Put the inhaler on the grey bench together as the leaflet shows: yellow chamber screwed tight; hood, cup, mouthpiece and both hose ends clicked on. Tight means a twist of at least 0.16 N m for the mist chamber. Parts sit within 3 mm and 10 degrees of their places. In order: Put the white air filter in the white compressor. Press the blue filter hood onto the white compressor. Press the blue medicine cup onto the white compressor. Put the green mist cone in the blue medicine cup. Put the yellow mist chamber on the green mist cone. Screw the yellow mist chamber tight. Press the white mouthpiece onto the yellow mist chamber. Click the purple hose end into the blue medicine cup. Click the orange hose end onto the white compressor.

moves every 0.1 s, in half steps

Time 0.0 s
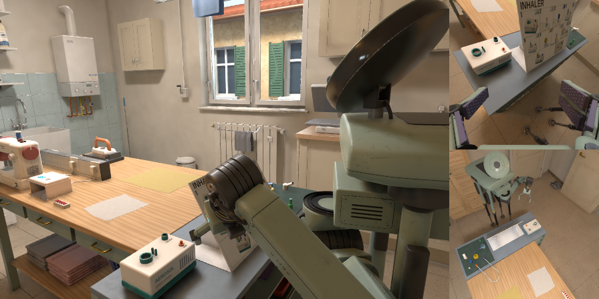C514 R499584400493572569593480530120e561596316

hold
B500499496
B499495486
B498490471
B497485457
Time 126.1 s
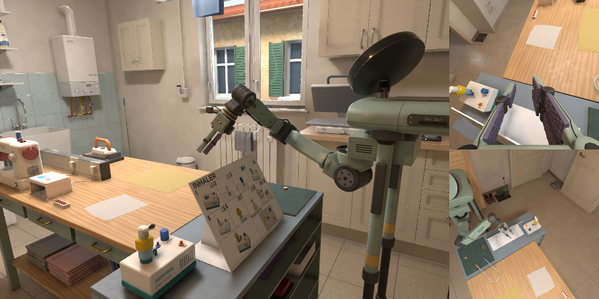C514 R477566523436577499526523594031e564565585

R504506509
R510512523501502496500
R519524546502502494500
R526534565500504492500
R533544579501504490500
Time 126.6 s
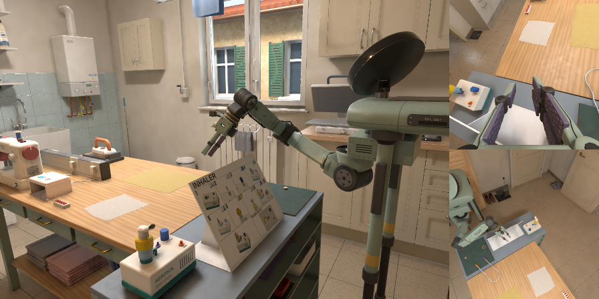C514 R482571534439579501529521593031e569568591

R537546586501504488500
R540550593502506486500e548538546
R538550591502506486500e547538541
R540552591504504486500e550536538
R543550590504504486500e553534535
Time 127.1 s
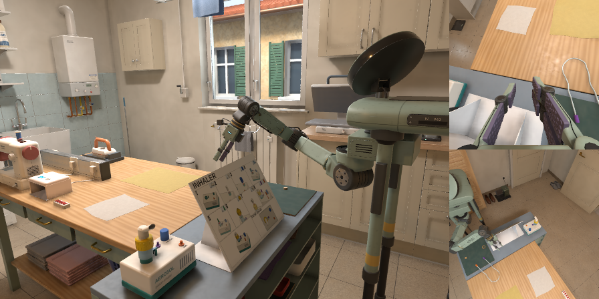C514 R492584557448586505534515593031e582578603

R544552586504504485500e562514531
R544556586503504482500e571502529
R550558577503502480500e564508525
R556564570504500476500e557516521
R561572559502496469500e554498514
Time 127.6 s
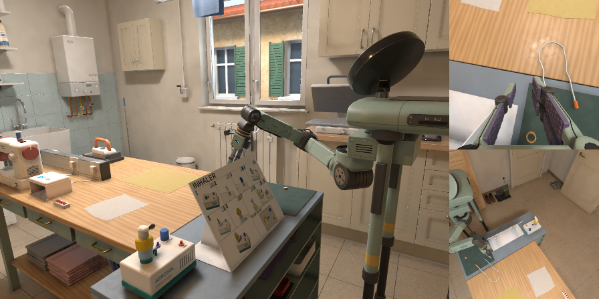C514 R505600578464593508537507593031e598582610

R562574547499492465500e552476507
R566578540496490460500e542478505
R566580534492488459500e531482502
R559576528491488463500e521484499
R554570524492490467500e512496501
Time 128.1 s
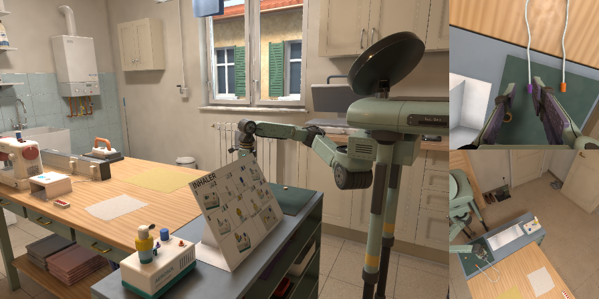C514 R521620587496600501529500596031e608577611

R541558519494492476500e506496500
R527548513494494482500e504492499
R515534506e501492498
R504522501e500498500
R500512500
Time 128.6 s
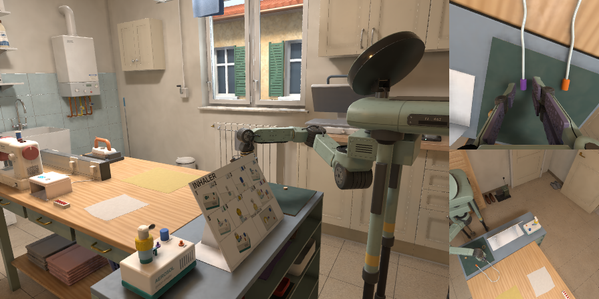C514 R526630589507600498526500597031e609577612

R500504500500500500500
hold
hold
R499510498501500498500
R499522498
R499534498
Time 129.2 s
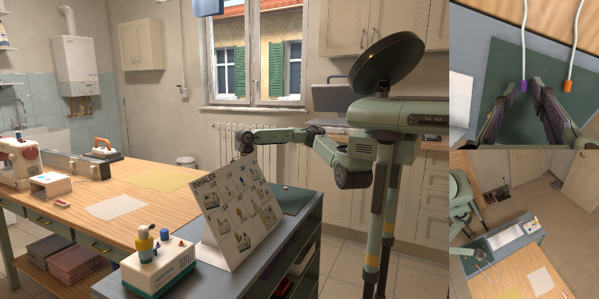C514 R526632589508600498526500597031e609577612

R501538498
R501530498
R500522500
hold
hold
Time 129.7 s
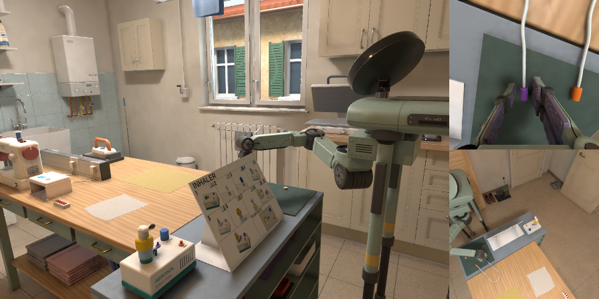C514 R526639589508600498526500597031e609581612

hold
R500500500500500500469
hold
hold
hold
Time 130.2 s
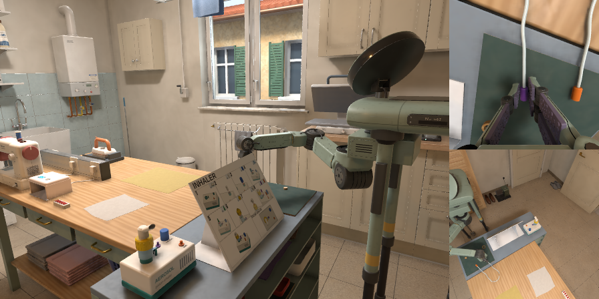C514 R526639589508600498526500597016e609581612

hold
hold
hold
hold
R500496500
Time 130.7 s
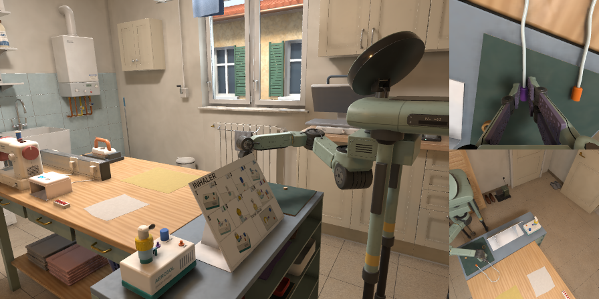C514 R526639589508600498526500597014e609581612

R500488500
R500476500
R500468500
R500468500
R500476500
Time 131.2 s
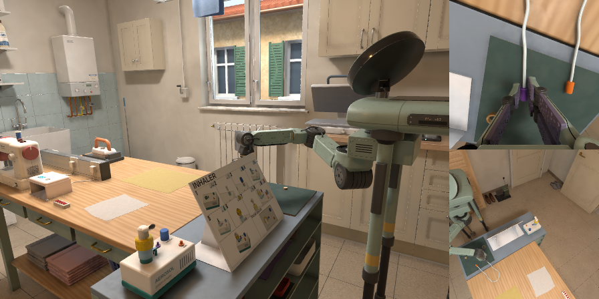C514 R526633589508600498526500597014e609578612

R500488500
hold
hold
R498486499
R497470497
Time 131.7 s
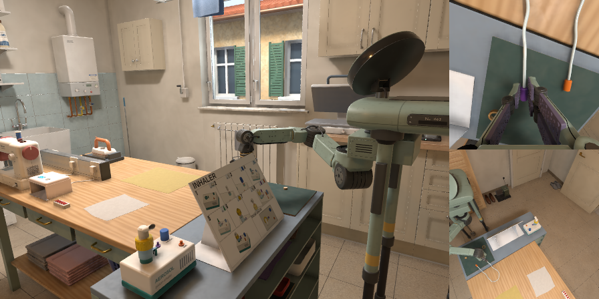C514 R526630589508600498526500597014e609577611

R491444494501500504500
R485424488504500509500
R471408478506500518500
R461404467508502525500
R450404460509502529500
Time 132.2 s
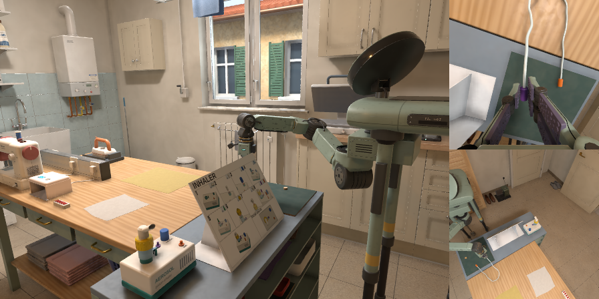C514 R519609583494600503526499596014e608567608

R445408457510502532500
R440416451510500534500e479474484
R438420446512500534500e464494488
R434430445514498533500e452496485
R429436440517496531500e437500481
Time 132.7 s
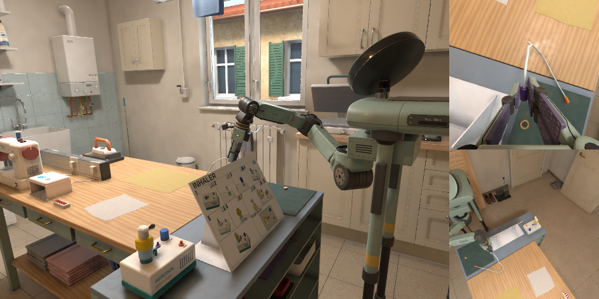C514 R503588570466593513527496596014e600561604

R426444435520494528500e433488472
R423448430523492525500e423488463
R421458430525492521500e419486456
R420464427528492520500e410496449
R421472423529492516500e410496441
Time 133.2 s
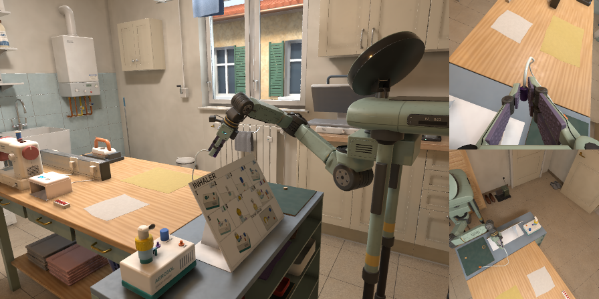C514 R483576551448581529522480596014e579558594

R424480418526490511500e419486431
R430484413523490506500e419490423
R435488409522490504500e418500419
R440496404516492500500e425500414
R447500403513492497500e437492409
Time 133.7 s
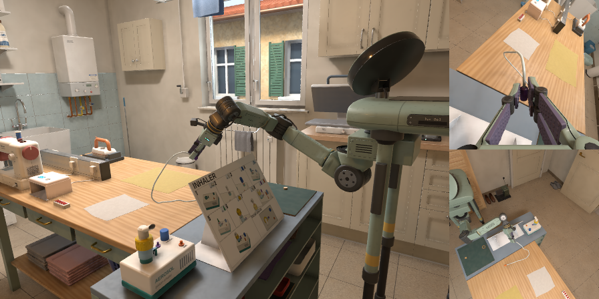C514 R466573528444573538516464592014e558557573

R452502400510492492500e445492403
R457504398506490491500e448498399
R459510394503490488500
R464514393502492486500
R466516392500492485500
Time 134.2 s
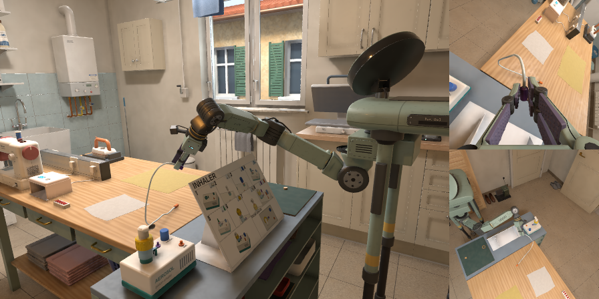C514 R456575501449577538505459591014e544556545

R470516393499492487500
R471520391498494491500
R473524392
R475530390500502506500
R478534395500506516500
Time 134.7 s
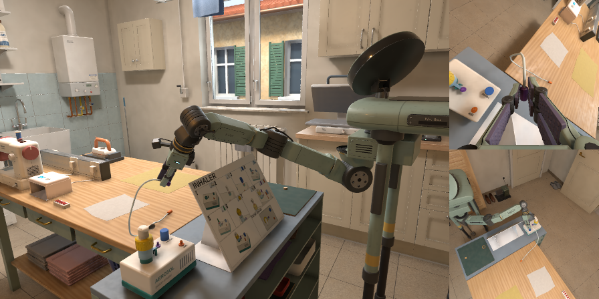C514 R449581473451579536502460591014e541561513

R484538405502510525500
R488538420502512533500
R494536436501514537500
R498532452499514537500
R501530463499512537500
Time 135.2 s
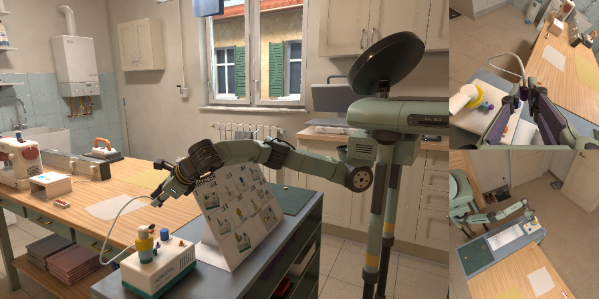C514 R447589455434562543524463590014e541567500

R503528472499510537500
R504528476498510539500
R506526479496510538500
R506526477497508536500
R506526477497508536500
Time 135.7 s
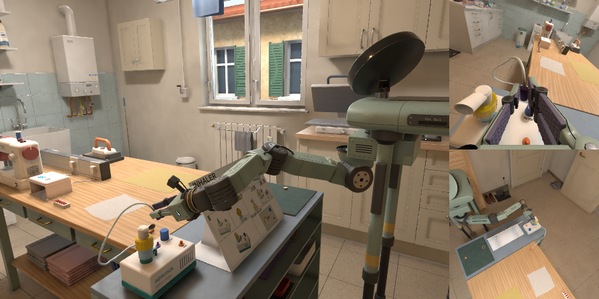C514 R448595449422541547540475588014e539572500

R506530477498506539500
R506530477496506538500
R506530477497504536500e505520474
R505530481496502532500e506512469
R504532485498502524500e507516475
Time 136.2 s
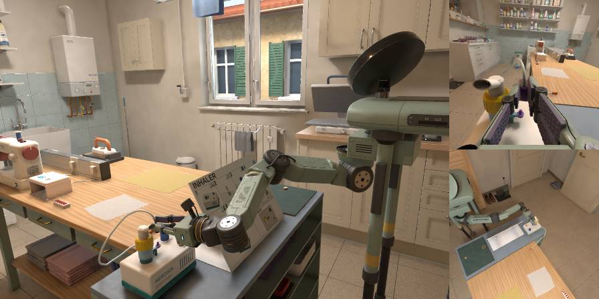C514 R450604443414514550550495587014e539578494

R503534490498502516500
R501530496
R500522500499500504500
R500510500
hold
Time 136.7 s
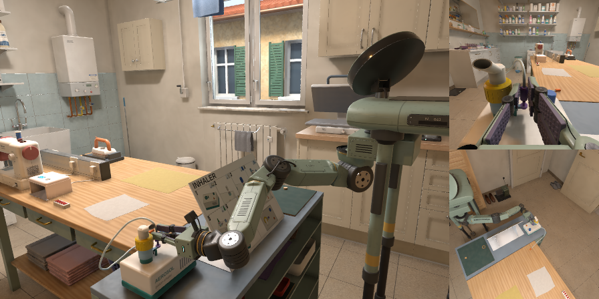C514 R450610442414509550550499586014e540582491

hold
hold
hold
hold
R502504501502500501500
R502508501504500501500
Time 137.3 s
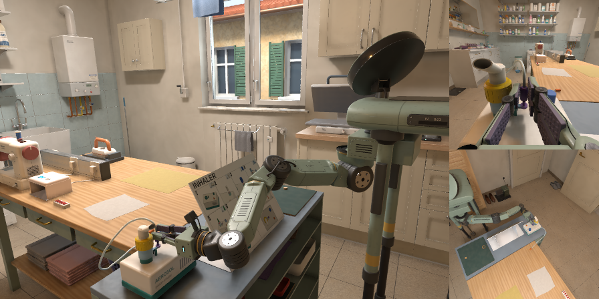C514 R450610442414509550550498586014e540582491

R500510500
R500510500
R500512500
R500514500
R500516500500500500500
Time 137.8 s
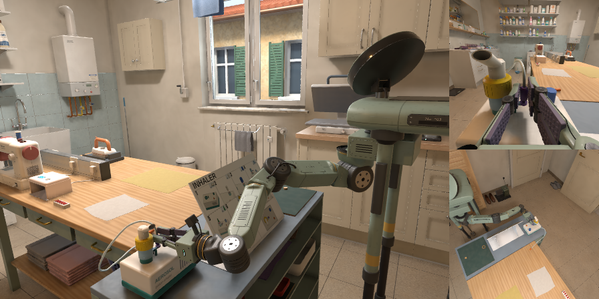C514 R450612442414507550550497586014e539584491

R500518500
R500520500
R500524500
hold
R500516500
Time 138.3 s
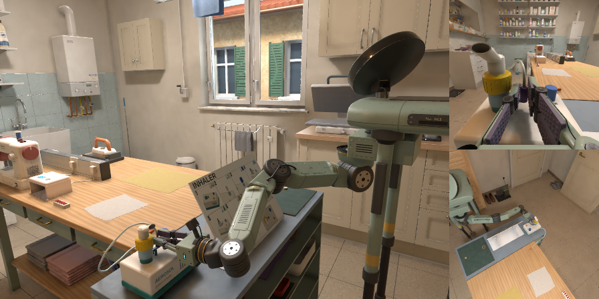C514 R450614442414506550550498586014e539585490

R500506500
R500502500
R500498500
hold
hold
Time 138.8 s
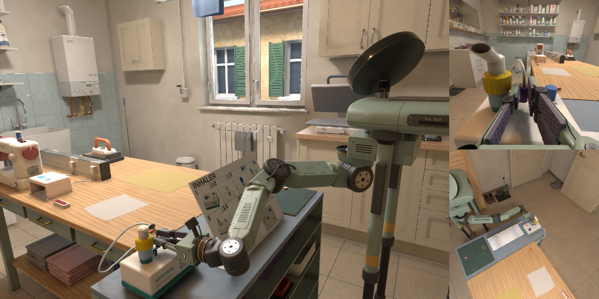C514 R450614442414508550550497586014e539584491

hold
hold
R500496500
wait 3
Re509478490
Re516464479
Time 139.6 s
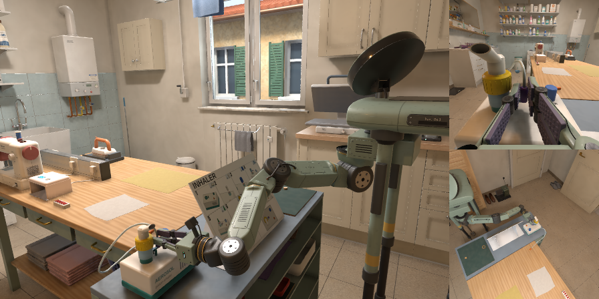C514 R450613442414508550550497586014e540583490

Re519462476
Re521464476
Re521466475
Re522470473
Re518478478
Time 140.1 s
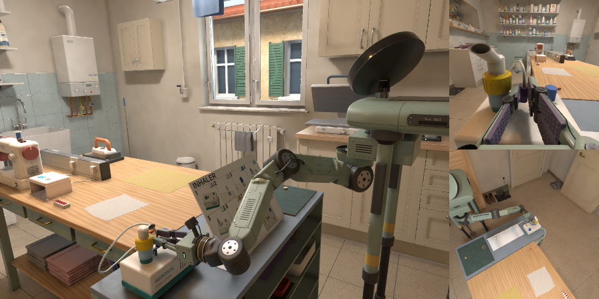C514 R450613442414508550550497586014e545574484

hold
hold
R500500500500500500500
hold
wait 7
R500500500500500500510
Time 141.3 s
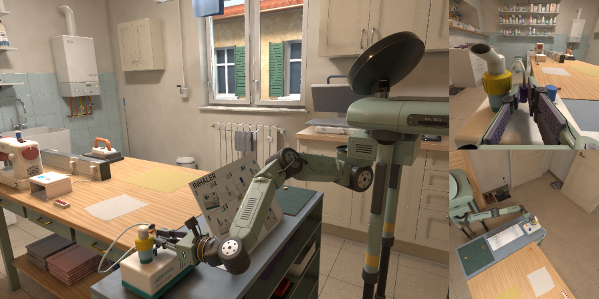C514 R450613442414508550550497586014e546573482

R500500500500500500506
hold
hold
R502500499
R512496493e497502503
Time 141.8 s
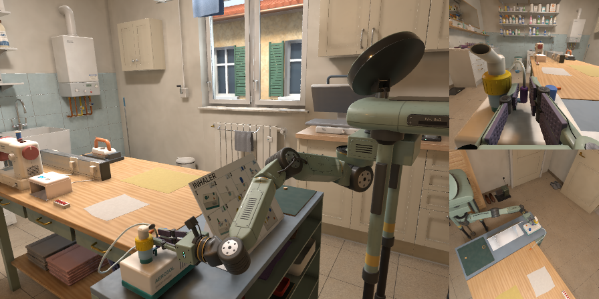C514 R450613442414508550550497586020e546573482

R527492482e496502507
R549490471e494506507
R562484462500498500511e497502505
R564474461500494494500e496490515
R555458465498486483500e498464531
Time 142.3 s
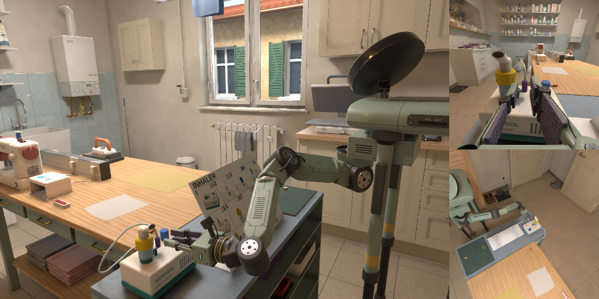C514 R463610435413510548548497588025e545572485

R540440473495476472500e495440557
R529428477494466467500e491438580
R522422481494460467500e487452596
R520420480496456468500e485472597
R519414482495454472500e481492594
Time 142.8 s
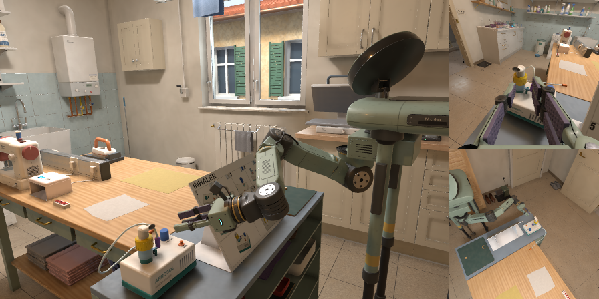C514 R471592428409536520519491598031e543560504

R520410480496452474500e479512579
R519404482498452475500e479526563
R519396482498450475500e481532541
R517394484500452477500e492516521
R517394484499452479500e503492511
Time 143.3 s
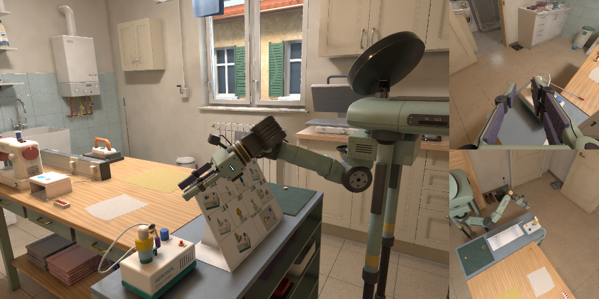C514 R476567424419556483475493596031e538564518

R517404484498454483500e508478502
R516416486498458485500
R511448488498464491500
R506480493497474495500
R503502497499484498500
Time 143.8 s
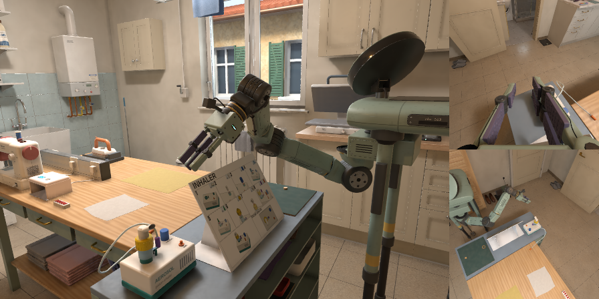C514 R480549421436564457443499582031e540561519

R500512500
R500510500
hold
hold
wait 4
R500502500
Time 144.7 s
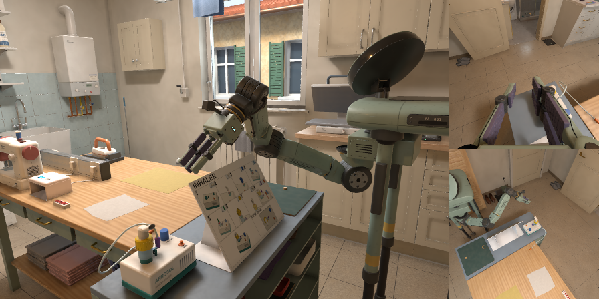C514 R480551421438564455441499581031e539562520

hold
hold
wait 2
B500503501
B500507502
B500511504
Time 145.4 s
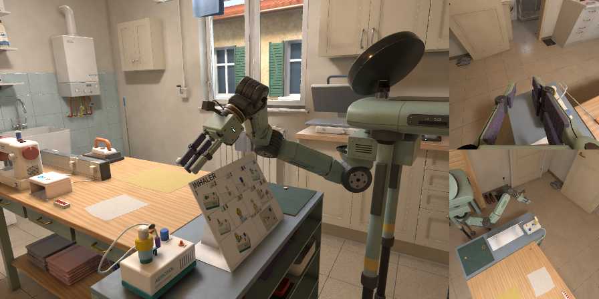C514 R479551420438564455441499581031e538563519

B500515506
B500520508
B499524508
R498500499 B499527510
B499531511
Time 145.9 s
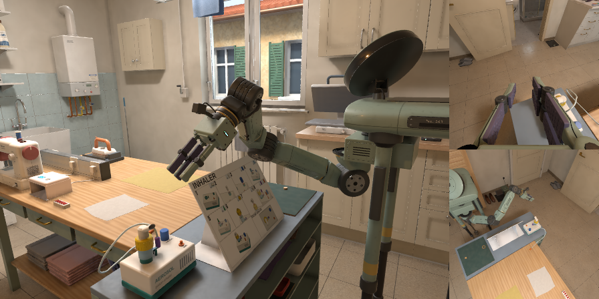C514 R475551406439564454439499579031e531563507

B500534513
B500536513
B499539514
B499541515
B499543516
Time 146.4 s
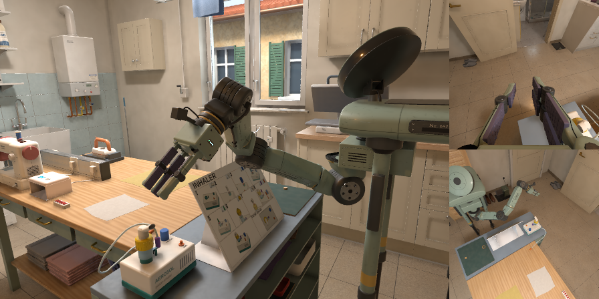C514 R468551381442564451435499576031e519563485

B499544517
B499545517
B499546517
B499547517
B499546517
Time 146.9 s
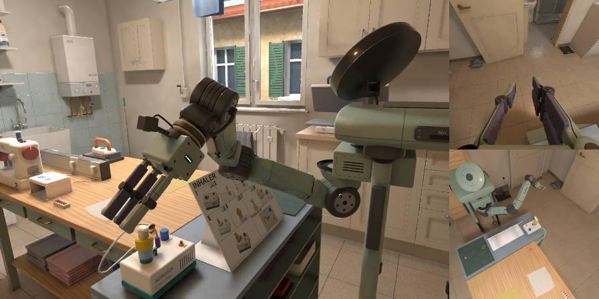C514 R461551350445564447431499572031e505562456

B499544516
B499544516
B499543515
B499542515
B499539515
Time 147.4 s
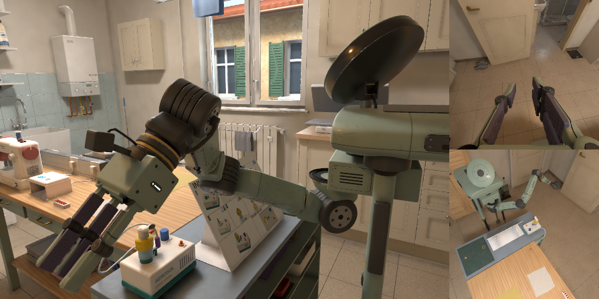C514 R455551320448564444427499568031e494562429

B499536514
B500533512
B500530510
B500527510
B499523509
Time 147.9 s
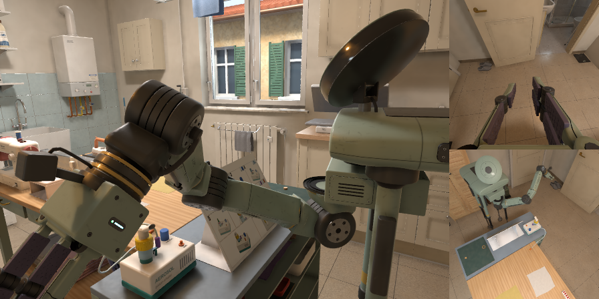C514 R453551298450565442424499565031e487562408

B500519507
B500515505
B500510504
B500506503
hold
